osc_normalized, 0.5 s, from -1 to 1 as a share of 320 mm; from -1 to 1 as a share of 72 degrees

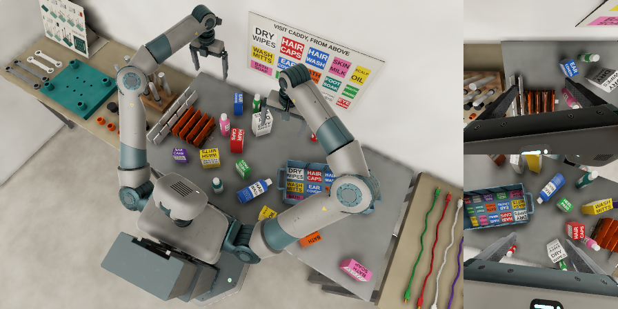R 485 -195 1082, 0 0 -100, 0 100 0, 128. L 679 192 1034, 0 0 -100, 0 -100 0, 128. Base. Camera -30 -246 1890, 38 20 -90, 40 -92 -3

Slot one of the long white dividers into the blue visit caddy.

[-0.001, 0.003, 0.001, -0.002, 0.000, 0.000, -1.00, -0.001, 0.003, 0.000, -0.002, 0.000, 0.000, -1.00, -0.022, 0.322, 0.111]
